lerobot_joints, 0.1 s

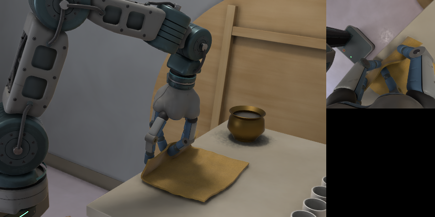R joints -21 -35 13 103 -21 68 77, 348 378 931, -16 0 -99, 99 -1 -16, 1, tips 0 -11 158, 71 0 158, 0 9 157, -71 0 158. Torso joints 518. Camera 895 -444 1389, -53 77 -34, 82 58 3
{"j1.pos": -21.4, "j2.pos": -35.4, "j3.pos": 12.7, "j4.pos": 102.8, "j5.pos": -21.2, "j6.pos": 68.2, "j7.pos": 76.8, "grip.pos": 0, "thumb_x.pos": 0.0, "thumb_y.pos": -10.5, "thumb_z.pos": 158.0, "index_x.pos": 70.5, "index_y.pos": 0.0, "index_z.pos": 158.0, "middle_x.pos": 0.0, "middle_y.pos": 9.2, "middle_z.pos": 156.8, "ring_x.pos": -71.3, "ring_y.pos": 0.0, "ring_z.pos": 158.0, "t1.pos": 517.9}

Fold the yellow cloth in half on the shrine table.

{"j1.pos": -24.5, "j2.pos": -20.0, "j3.pos": 22.3, "j4.pos": 93.6, "j5.pos": -48.5, "j6.pos": 71.9, "j7.pos": 90.4, "grip.pos": 0, "thumb_x.pos": 0.0, "thumb_y.pos": -6.0, "thumb_z.pos": 155.8, "index_x.pos": 70.8, "index_y.pos": 0.0, "index_z.pos": 158.0, "middle_x.pos": 0.0, "middle_y.pos": 5.4, "middle_z.pos": 155.0, "ring_x.pos": -71.5, "ring_y.pos": 0.0, "ring_z.pos": 158.1, "t1.pos": 517.9}
